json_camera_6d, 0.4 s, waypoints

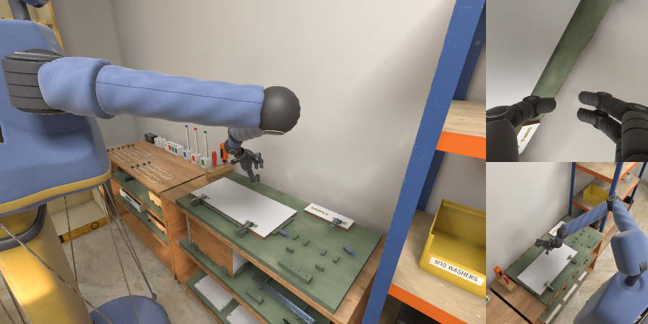R 85 53 1271, 50 47 72, 12 -87 48, 34, tips 0 -29 159, 15 27 160, -15 28 160. Base. Camera 751, -1 -91 -40
{"arm": {"position": [0.085, 0.053, 1.271], "rotation": [-0.855, 0.159, 0.493, 0.117, -0.867, 0.484], "gripper": 0.034, "thumb": [0.000, -0.029, 0.159], "index": [0.015, 0.027, 0.160], "middle": [-0.015, 0.028, 0.160]}, "base": [0.000, 0.000, 0.000]}

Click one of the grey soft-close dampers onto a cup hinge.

{"arm": {"position": [0.179, 0.120, 1.177], "rotation": [-0.723, -0.012, 0.691, 0.357, -0.862, 0.360], "gripper": 0.034, "thumb": [0.000, -0.030, 0.159], "index": [0.015, 0.028, 0.160], "middle": [-0.015, 0.028, 0.160]}, "base": [0.000, 0.000, 0.000]}
